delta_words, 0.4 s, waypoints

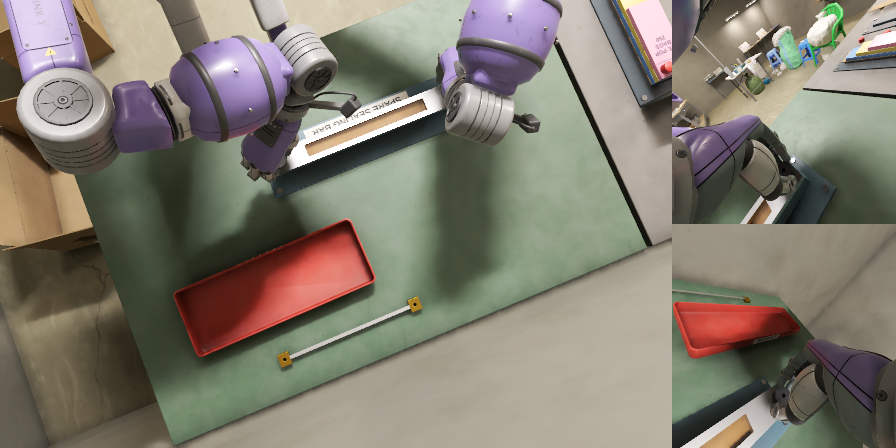R -89 862 184, 0 100 0, -61 0 -79, 24, tips 15 25 125, 21 63 125, 4 64 125, -12 61 122. L 210 862 307, 0 100 0, -4 0 -100, 21, tips 16 -30 123, 21 -64 124, 4 -66 125, -12 -64 122. Base. Camera 933, 1 100 9, 100 -1 0

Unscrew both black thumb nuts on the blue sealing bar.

R down 1 away 1 ccw 18 close 17t501509498i499494499m500499499r500498500 L left 1 away 3 ccw 19 close 16t500488497i500506499m500504499r500502500 B500500500
